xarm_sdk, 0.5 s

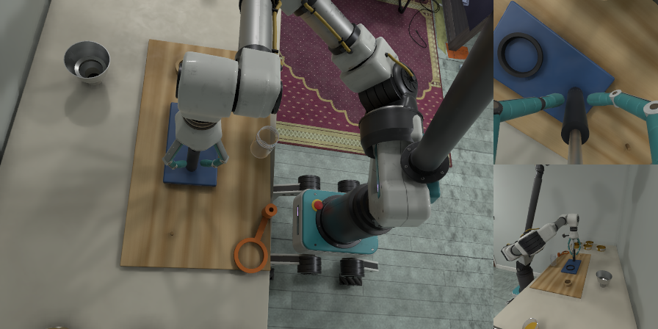R 572 2 94, 0 0 -100, -15 99 0, 33, tips 0 -23 199, 20 11 199, -20 12 199. Camera 587 262 817, -17 -33 -93, -98 -6 19
arm.set_servo_cartesian([572.0, 2.4, 93.6, 179.9, -0.1, -171.5])
arm.set_gripper_position(162)
arm.move_thumb(0.0, -23.0, 199.2)
arm.move_index(19.7, 11.5, 199.4)
arm.move_middle(-20.1, 11.9, 199.0)

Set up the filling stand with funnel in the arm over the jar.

arm.set_servo_cartesian([572.2, 1.5, 93.0, 179.7, -0.1, -94.1])
arm.move_thumb(0.0, -22.7, 199.1)
arm.move_index(19.5, 11.0, 199.3)
arm.move_middle(-20.2, 11.9, 198.9)
